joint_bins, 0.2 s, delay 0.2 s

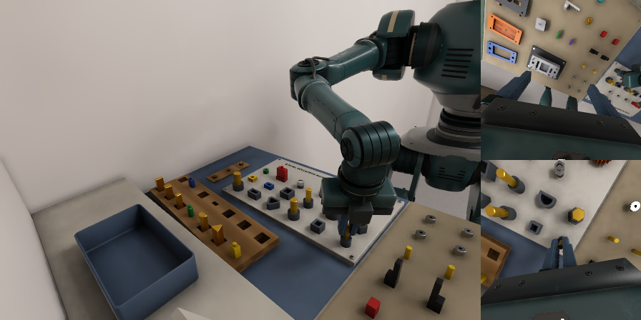R joints 81 26 -90 67 -92 98 15, 521 -188 54, -24 -12 -96, -45 89 0, 9. L joints 107 21 -90 74 -76 100 -126, 523 98 271, 0 0 -100, 0 -100 0, 110. Torso joints 411. Base. Camera 959 -111 420, -72 -53 -44, -56 83 -8

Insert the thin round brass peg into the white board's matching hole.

128 128 128 128 128 128 128 56 128 128 128 128 128 128 128 255 128 128 128 128
